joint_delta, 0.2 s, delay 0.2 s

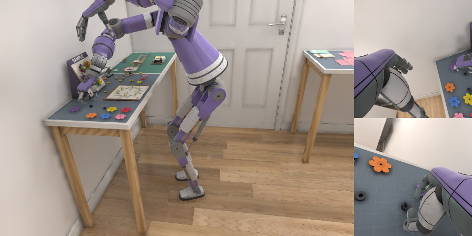R joints 112 5 -114 80 51 -37 59, 538 146 821, 3 3 -100, 73 68 5, 13, tips 18 27 106, 17 67 108, 6 44 74, -10 40 66. L joints 44 106 16 124 100 -78 38, 399 325 1180, 0 0 -100, -100 0 0, 96, tips 15 12 123, 21 -106 124, 4 -106 125, -13 -107 122. Torso joints 413. Base. Camera 214 1372 1346, -9 -87 -48, -99 13 -5

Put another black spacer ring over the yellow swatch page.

R492494500492495501501500t500500500i500500500m500500500r500500500 L500499500500500500500500 B500500500
